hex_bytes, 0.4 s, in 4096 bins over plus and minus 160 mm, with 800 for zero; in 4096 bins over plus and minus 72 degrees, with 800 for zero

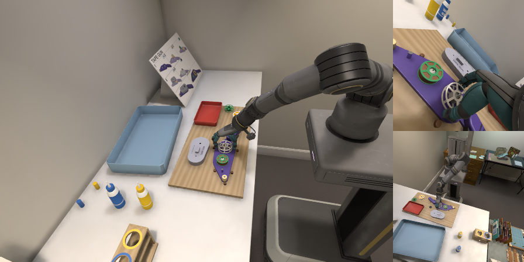R 59 627 621, 0 100 0, -97 0 24, 57, tips 13 4 104, 18 74 105, 3 74 105. Base. Camera 662, -6 65 76, 100 9 0

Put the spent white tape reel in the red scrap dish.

80080080080080080083780788B7F87FF7B57FF8017D67FF800800800
